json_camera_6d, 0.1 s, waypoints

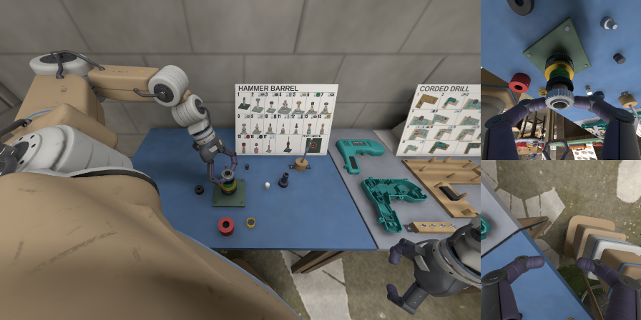R 336 259 361, 0 67 74, -58 60 -55, 46, tips 0 -32 130, 0 31 131. L -36 54 532, 41 77 49, 51 -64 58, 35, tips 0 25 130, 0 -27 130. Base. Head 43 48. Camera 541, 0 -67 -74
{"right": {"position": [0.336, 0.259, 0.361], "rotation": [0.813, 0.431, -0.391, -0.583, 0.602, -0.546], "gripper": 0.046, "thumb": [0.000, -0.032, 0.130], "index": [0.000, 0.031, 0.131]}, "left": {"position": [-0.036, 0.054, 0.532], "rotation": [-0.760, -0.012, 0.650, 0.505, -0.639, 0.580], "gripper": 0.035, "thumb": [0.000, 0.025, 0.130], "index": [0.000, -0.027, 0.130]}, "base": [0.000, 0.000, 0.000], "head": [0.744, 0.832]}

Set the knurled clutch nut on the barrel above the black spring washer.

{"right": {"position": [0.336, 0.259, 0.361], "rotation": [0.813, 0.440, -0.382, -0.582, 0.602, -0.546], "gripper": 0.046, "thumb": [0.000, -0.031, 0.130], "index": [0.000, 0.031, 0.130]}, "left": {"position": [-0.036, 0.058, 0.537], "rotation": [-0.760, -0.011, 0.650, 0.504, -0.641, 0.579], "gripper": 0.020, "thumb": [0.000, 0.018, 0.127], "index": [0.000, -0.015, 0.126]}, "base": [0.000, 0.000, 0.000], "head": [0.742, 0.833]}
